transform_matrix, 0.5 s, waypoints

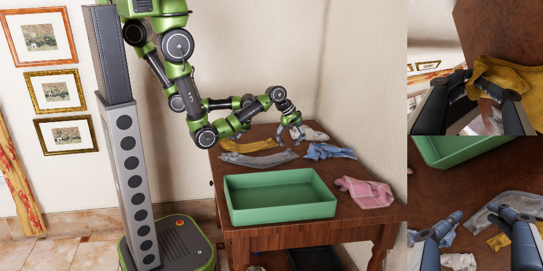R 539 -339 902, 0 0 -100, -78 62 0, 43, tips 0 -31 145, 12 30 147, -12 30 146. L 432 22 822, -42 62 -66, 36 -55 -75, 0, tips 0 5 141, 12 -7 144, -12 -6 144. Base. Camera -327 -1252 1542, 39 81 -43, 89 -46 -5
right matrix: -0.624 -0.782 -0.001 0.539 -0.782 0.624 0.002 -0.339 -0.001 0.002 -1.000 0.902; gripper: 0.043; thumb: 0.000 -0.031 0.145; index: 0.012 0.030 0.147; middle: -0.012 0.030 0.146
left matrix: 0.833 0.364 -0.417 0.432 0.554 -0.550 0.625 0.022 -0.002 -0.751 -0.660 0.822; gripper: 0.000; thumb: 0.000 0.005 0.141; index: 0.012 -0.007 0.144; middle: -0.012 -0.006 0.144
base: 0.000 0.000 0.000

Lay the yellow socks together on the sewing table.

right matrix: -0.624 -0.782 -0.001 0.539 -0.782 0.624 0.001 -0.339 0.000 0.001 -1.000 0.903; thumb: 0.000 -0.030 0.145
left matrix: 0.833 0.481 -0.274 0.424 0.554 -0.723 0.414 0.036 0.001 -0.497 -0.868 0.812; thumb: 0.000 -0.015 0.128; index: 0.012 0.011 0.135; middle: -0.012 0.012 0.135
base: -0.001 -0.001 0.000
